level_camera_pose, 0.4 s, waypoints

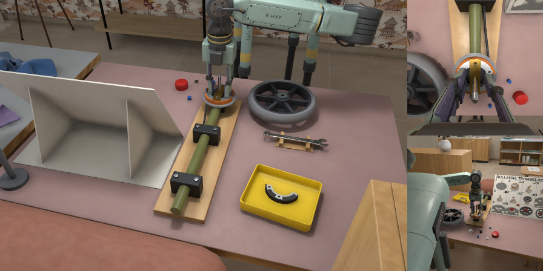R 31 566 849, 0 100 0, -96 0 26, 36. Base. Camera 1459, -2 66 75, 100 3 0
R508642462500600500404500526036 B500500500

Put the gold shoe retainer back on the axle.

R508635462500600500404500526036
